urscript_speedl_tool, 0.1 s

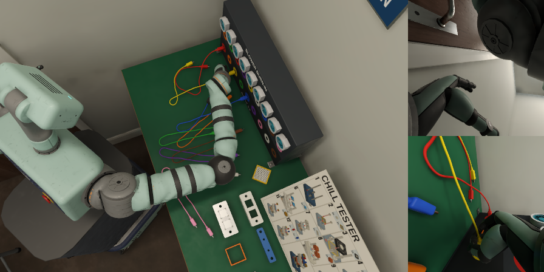R 98 1033 596, 56 79 25, -39 -2 92, 0, tips 15 34 91, 16 43 92, 6 37 62. L -520 874 485, 69 -72 5, 62 55 -56, 81, tips 13 10 103, 18 -89 104, 3 -90 105. Base. Camera 1875, 0 95 31, 100 0 0

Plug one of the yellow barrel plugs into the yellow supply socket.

speedl(in_tool([-0.017, -0.012, 0.021, 0.00, 0.00, 0.00]), a=5) # right
rq_move(255) # right
set_thumb([0.017, 0.081, -0.047]) # right
set_index([0.011, -0.073, -0.052]) # right
set_middle([0.000, 0.000, 0.000]) # right
speedl(in_tool([0.000, 0.000, 0.000, 0.00, 0.00, 0.00]), a=5) # left
rq_move(0) # left
set_thumb([0.000, 0.000, 0.000]) # left
set_index([0.000, 0.000, 0.000]) # left
set_middle([0.000, 0.000, 0.000]) # left
set_base([0.000, 0.000, 0.00])
